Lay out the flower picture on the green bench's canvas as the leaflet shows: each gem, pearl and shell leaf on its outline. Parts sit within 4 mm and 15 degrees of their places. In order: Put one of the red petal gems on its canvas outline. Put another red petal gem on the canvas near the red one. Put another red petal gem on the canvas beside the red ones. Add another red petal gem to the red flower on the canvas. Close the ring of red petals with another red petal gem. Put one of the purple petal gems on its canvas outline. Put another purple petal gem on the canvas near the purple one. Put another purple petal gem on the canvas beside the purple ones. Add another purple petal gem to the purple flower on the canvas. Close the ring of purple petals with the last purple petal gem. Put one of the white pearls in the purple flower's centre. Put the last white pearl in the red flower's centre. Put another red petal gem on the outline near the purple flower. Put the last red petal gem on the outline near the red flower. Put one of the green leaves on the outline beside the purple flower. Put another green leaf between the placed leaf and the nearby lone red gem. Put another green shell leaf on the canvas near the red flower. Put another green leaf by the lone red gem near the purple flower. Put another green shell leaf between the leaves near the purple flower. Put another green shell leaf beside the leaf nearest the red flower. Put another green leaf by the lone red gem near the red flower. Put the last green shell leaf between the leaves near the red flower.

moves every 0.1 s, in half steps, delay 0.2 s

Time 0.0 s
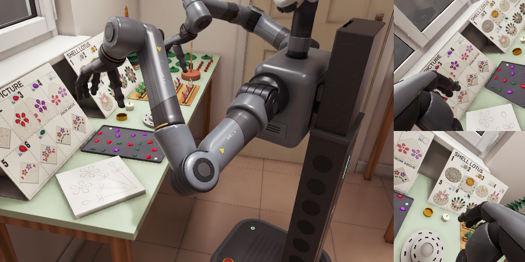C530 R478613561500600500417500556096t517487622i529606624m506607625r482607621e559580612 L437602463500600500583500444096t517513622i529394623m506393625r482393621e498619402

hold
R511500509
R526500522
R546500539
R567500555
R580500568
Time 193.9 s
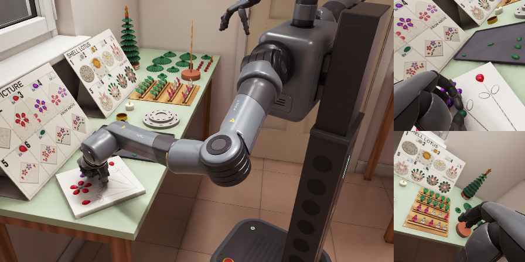C530 R541591616499600500417500556096t517487622i529606623m506607625r482607621e650544593 L427672461509599510569501427000t517466607i525444609m506456570r487460563e514604396

hold
hold
hold
hold
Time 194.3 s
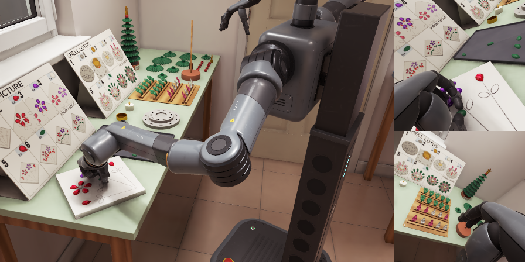C530 R541591616499600500417500556096t517487622i529606623m506607625r482607621e650544593 L427672461509599510569501427000t517466607i525444609m506456570r487460563e514604396

Lt501499500i500502500
Lt500499500i500501500
Lt500501500i500499500
Lt500502500i500498499
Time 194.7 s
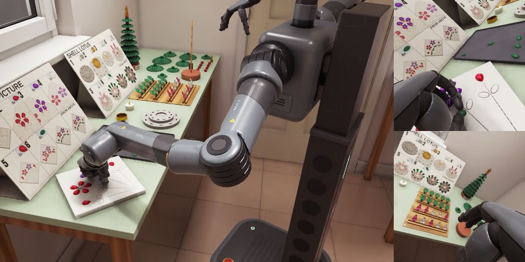C530 R541591616499600500417500556096t517487622i529606623m506607625r482607621e650544593 L427672461509599510569501427000t517466607i525444609m506456570r487460563e514604396

Lt500503500i500497500
Li500496500m500500501r500500501
Lt500502500
Li500498500
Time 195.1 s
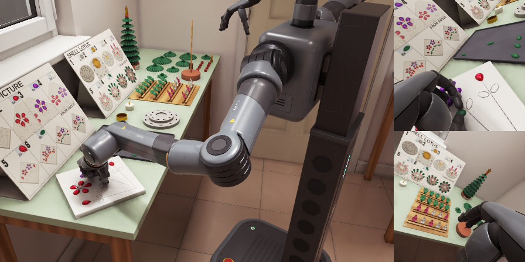C530 R541591616499600500417500556096t517487622i529606623m506607625r482607621e650544593 L427672461509599510569501427001t517467607i525442609m506456570r487460563e514604396

L500498500
L500494500
L500490500t500500501m500500501r500500501
L500484500m500500502r500500502
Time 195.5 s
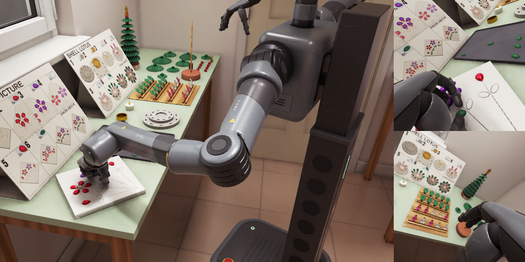C530 R541591616499600500417500556096t517487622i529606623m506607625r482607621e650544593 L427672461509599510569501427005t517469607i525439609m506456571r487460564e514604396

L501478503500502500500t500499500m500500503
L501468517500504500500r500500502
L502462534500506500500
L504472557500510500500m500500501
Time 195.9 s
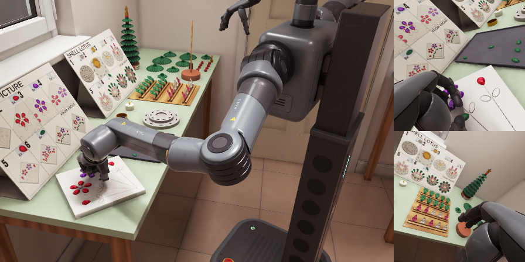C530 R541591616499600500417500556096t517487622i529606623m506607625r482607621e650544593 L427668462509599510568501427004t517469608i525439609m506456574r487460566e514603395

L505490570500510500500
L502498549500506500500
hold
hold
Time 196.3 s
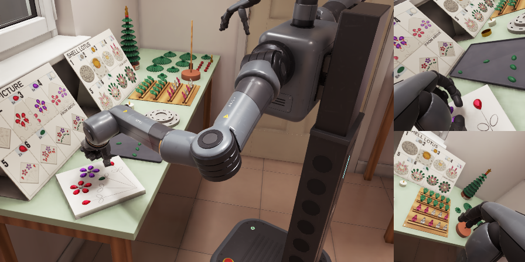C530 R541591616499600500417500556096t517487622i529606623m506607625r482607621e650544593 L428663474510599510563501422004t517468607i525439609m506456575r487460567e509602397

L501500498
L501500506t500501500i500499499
L503502540500504500500
L503500576500510500500i500499500
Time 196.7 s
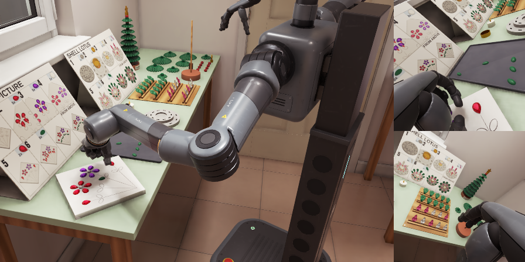C530 R541591616499600500417500556096t517487622i529606623m506607625r482607621e650544593 L428663474510599510563501422004t517468607i525439609m506456575r487460567e508602398

L504500593500512500500t500501500
L504500593500510500500
L504506593502510501500
L505514591502510501500
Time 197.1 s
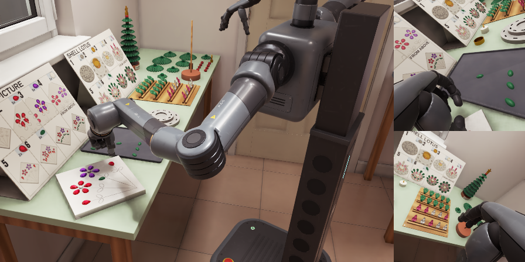C530 R541591616499600500417500556096t517487622i529606623m506607625r482607621e650544593 L428664491511599509558501418006t517469607i525438609m506456575r487460567e502606403

L505520589502512501500
L504520581500510500500
L504520564500508500500
L504518545502508501500
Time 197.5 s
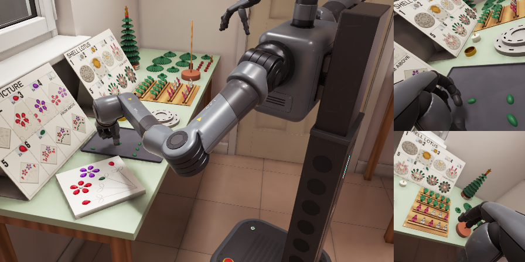C530 R541591616499600500417500556096t517487622i529606623m506607625r482607621e650544593 L429666508511599508552501414006t517470607i525438609m506456575r487460567e493613415

L503512521
L501504506
hold
hold
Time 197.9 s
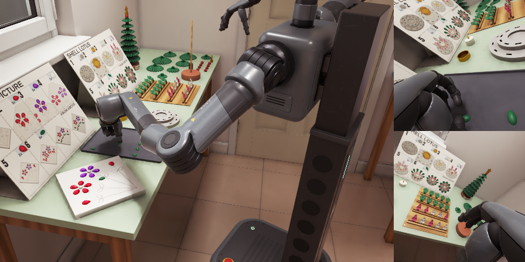C530 R541591616499600500417500556096t517487622i529606623m506607625r482607621e650544593 L430670518512599508547501412006t517470607i525438609m506456575r487460567e490617423

L500512500
L501526498
L501526498
L501520498
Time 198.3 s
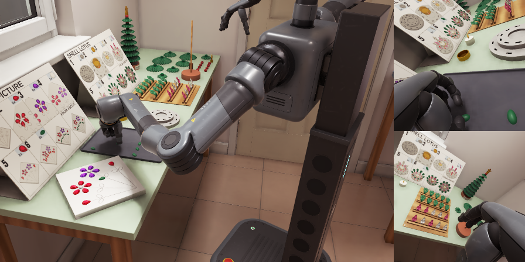C530 R541591616499600500417500556096t517487622i529606623m506607625r482607621e650544593 L430672518512599508547502412006t517470607i525438609m506456575r487460567e490618423

L500512500
L500508500
hold
hold
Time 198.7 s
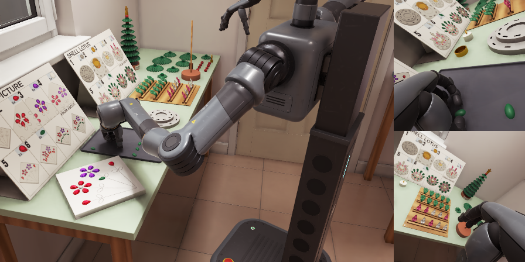C530 R541591616499600500417500556096t517487622i529606623m506607625r482607621e650544593 L430676518512599508547502412006t517470607i525438609m506456575r487460567e491619423

hold
Lt500495501i499505500
hold
Li499505500
Lt500497500i500505500
Li500505500
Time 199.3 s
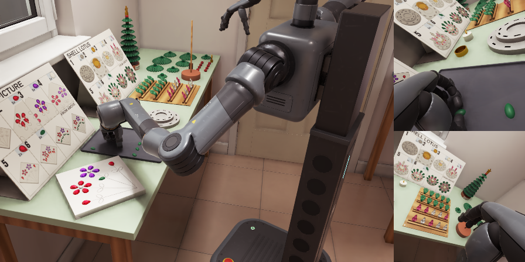C530 R541591616499600500417500556096t517487622i529606623m506607625r482607621e650544593 L430676518512599508547502412000t517466607i525442609m506456575r487460567e491619424

Lt500501499i500502498m500500499r500500499
Li500501498m500500498r500500498
Lm500500497r500500497
Lt500499500i500502500m500500497
hold
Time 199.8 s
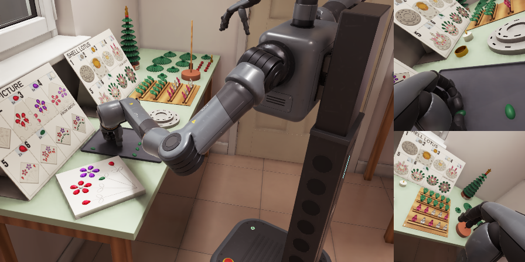C530 R541591616499600500417500556096t517487622i529606623m506607625r482607621e650544593 L430676518512599508547502412000t517467607i525444609m506456574r487460566e491619424

hold
L500514500
L501524498
L505526496m500500499r500499499
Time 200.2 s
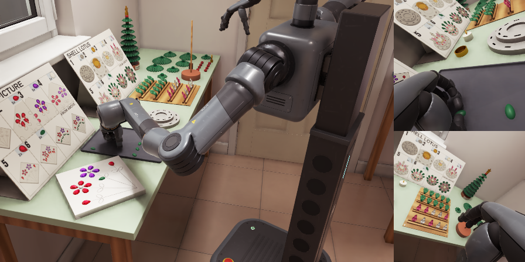C530 R541591616499600500417500556096t517487622i529606623m506607625r482607621e650544593 L430676518512599508547502412000t517467607i525444609m506456571r487460564e491619424

L507526493
L508524491
L511524490
hold
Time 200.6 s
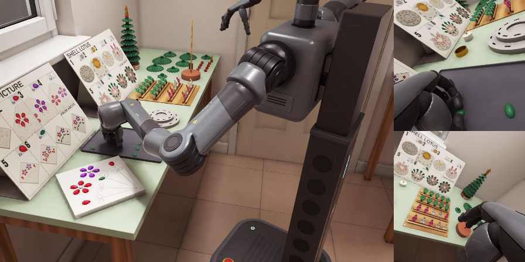C530 R542591616499600500417499556096t517487622i529606623m506607625r482607621e650544593 L430676518510599509547503412000t517467606i525444609m506456570r487459563e491620424

hold
hold
hold
hold
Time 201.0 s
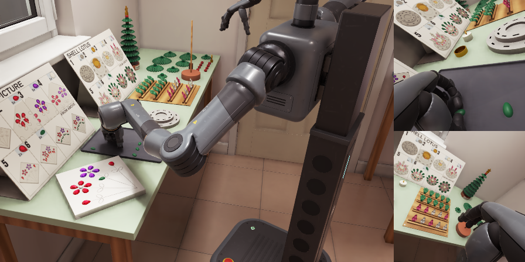C530 R542591616499600500417499556096t517487622i529606623m506607625r482607621e650544593 L430676518510599509547503412000t517466606i525443609m506456570r487459563e491620423

L506520494
L507516493
L506512494
L505508496
L503504495
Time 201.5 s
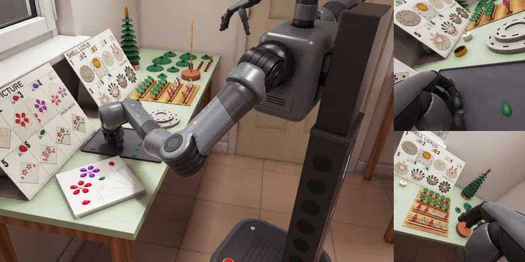C530 R541591616499600500417500556096t517487622i529606623m506607625r482607621e650544593 L431676518511599509547503412000t517466606i525443609m506456570r487459563e491619423

L502500497
L502496497
L501494498
Lt501498500i500502499
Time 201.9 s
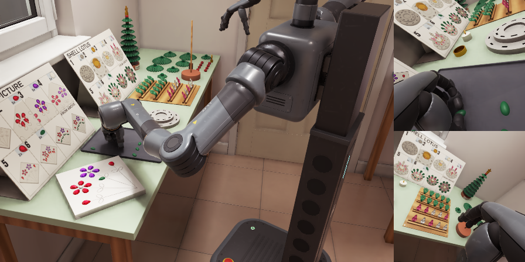C530 R541591616499600500417500556096t517487622i529606623m506607625r482607621e650544593 L431676517512599508547502412000t517466607i525444609m506456570r487459563e492619422

hold
hold
hold
L500498500t500497499i500502499
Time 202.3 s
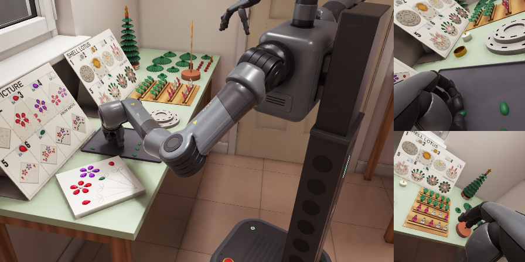C530 R541591616499600500417500556096t517487622i529606623m506607625r482607621e650544593 L431675517512599508547502412000t517467608i525445609m506456570r487459563e492619422

L500496500
L500494500
L500494500
L500492500
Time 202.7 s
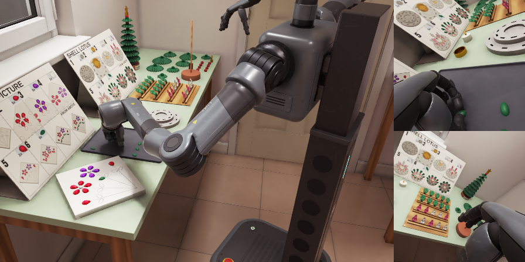C530 R541591616499600500417500556096t517487622i529606623m506607625r482607621e650544593 L431674517512599508547502412000t517466608i525445609m506456570r487459563e491619422

L500492500
L500492500
L500494500
hold
